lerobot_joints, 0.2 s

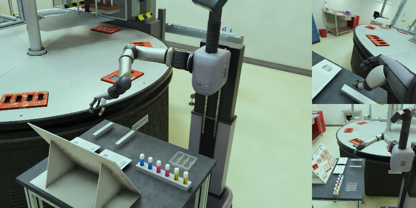R joints 105 79 63 113 39 80 -34, 511 -389 1004, 56 1 -83, 0 -100 -1, 40, tips 13 13 104, 20 66 106, 6 66 105, -9 34 55. Torso joints 826. Base. Camera 1545 567 1791, -76 -45 -47, -52 85 3
{"j1.pos": 105.1, "j2.pos": 78.8, "j3.pos": 63.3, "j4.pos": 113.5, "j5.pos": 38.8, "j6.pos": 80.2, "j7.pos": -33.8, "grip.pos": 50, "thumb_x.pos": 12.6, "thumb_y.pos": 13.2, "thumb_z.pos": 104.2, "index_x.pos": 20.0, "index_y.pos": 65.8, "index_z.pos": 105.6, "middle_x.pos": 5.5, "middle_y.pos": 66.0, "middle_z.pos": 105.3, "ring_x.pos": -8.5, "ring_y.pos": 34.0, "ring_z.pos": 55.2, "t1.pos": 825.9, "forward.pos": 0.0, "left.pos": 0.0, "turn_left.pos": 0.0}

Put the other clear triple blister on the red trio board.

{"j1.pos": 102.1, "j2.pos": 66.3, "j3.pos": 64.8, "j4.pos": 117.3, "j5.pos": 39.2, "j6.pos": 87.4, "j7.pos": -24.6, "grip.pos": 50, "thumb_x.pos": 12.7, "thumb_y.pos": 13.3, "thumb_z.pos": 104.2, "index_x.pos": 20.0, "index_y.pos": 65.6, "index_z.pos": 105.5, "middle_x.pos": 5.6, "middle_y.pos": 66.0, "middle_z.pos": 105.3, "ring_x.pos": -8.5, "ring_y.pos": 34.0, "ring_z.pos": 55.3, "t1.pos": 825.5, "forward.pos": -0.1, "left.pos": -0.1, "turn_left.pos": 0.0}
